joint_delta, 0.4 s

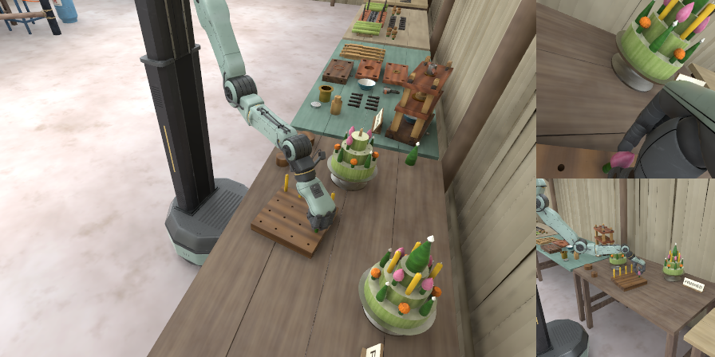R joints 29 32 58 -1 -53 2, 714 -331 79, 0 0 -100, 86 -50 0, 7, tips 19 36 148, 21 73 150, 8 53 86, -13 48 77. Torso joints 713. Base. Camera 864 -994 847, -34 67 -66, 88 47 2

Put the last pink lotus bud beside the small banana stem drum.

R497494589506417490493t501507499i501494499m500500496r500500496 B500500500
